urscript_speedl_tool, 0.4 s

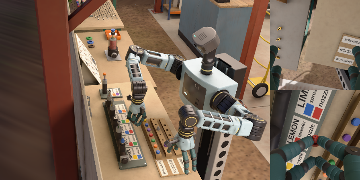R 57 1078 1372, 0 100 1, 82 0 58, 3, tips 19 -9 130, 19 10 130, -19 6 128, -19 -5 129. L 235 950 976, 0 100 0, -45 0 89, 112, tips 19 66 131, 19 -66 131, -19 -66 131, -19 66 131. Base. Camera 2076, 2 54 84, 100 -5 0

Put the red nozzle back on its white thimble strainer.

speedl(in_tool([0.054, -0.020, -0.025, 0.08, 0.45, -0.59]), a=5) # right
rq_move(255) # right
set_thumb([0.000, -0.017, 0.010]) # right
set_index([0.000, 0.025, 0.015]) # right
set_middle([0.000, 0.025, 0.015]) # right
set_ring([0.000, -0.022, 0.015]) # right
speedl(in_tool([0.000, 0.000, 0.000, 0.00, 0.00, 0.00]), a=5) # left
rq_move(0) # left
set_thumb([0.000, 0.000, 0.000]) # left
set_index([0.000, 0.000, 0.000]) # left
set_middle([0.000, 0.000, 0.000]) # left
set_ring([0.000, 0.000, 0.000]) # left
set_base([0.000, 0.000, 0.000])
